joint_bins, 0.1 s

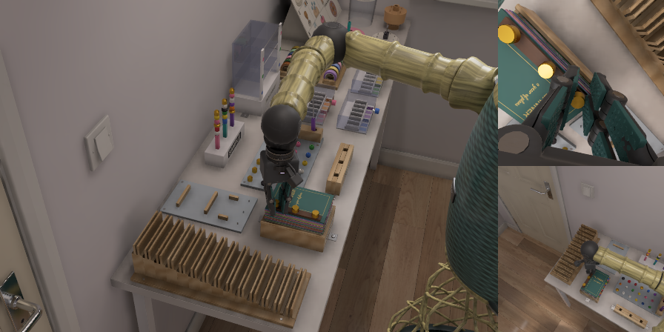R joints 87 29 96 118 -90 -95 -26, 590 35 123, -1 0 -100, 91 41 0, 17. Torso joints 568. Base. Camera 425 1061 1091, 17 -75 -64, -97 -23 1

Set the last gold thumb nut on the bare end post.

127 128 129 127 128 127 166 1 127 128 128 128
